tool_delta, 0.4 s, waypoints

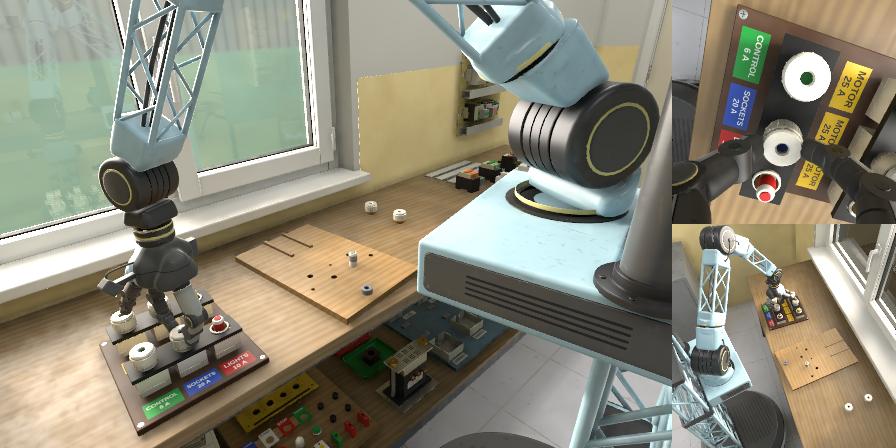R -301 452 580, 1 100 -1, -81 1 59, 31, tips 0 -30 176, 30 124 157, 0 25 176, -30 125 157. Camera 544, -2 41 91, 100 5 0

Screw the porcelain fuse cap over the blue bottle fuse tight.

R502501500498500596485t500517494i500500500m500488496r500500500
